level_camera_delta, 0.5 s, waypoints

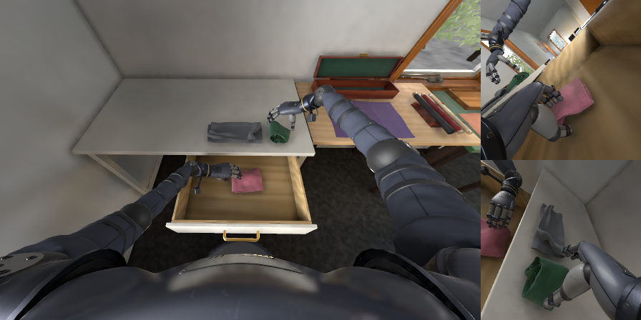R 193 550 559, -6 99 9, -93 -9 36, 96, tips 15 -12 123, 21 106 124, 4 105 125, -12 105 122, -28 104 102. L -38 753 373, 47 87 13, -88 47 0, 57, tips 15 -11 125, 21 -82 126, 5 -84 125, -13 -81 122, -28 -82 110. Base. Head 0 57. Camera 1437, 0 84 54, 100 0 0

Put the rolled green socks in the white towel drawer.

R502528494508486495500t500500500i500500500m500500500r500502500l500501500 L433382508498502536500t500500500i500500500m499501500r500499499l501499500 B500500500
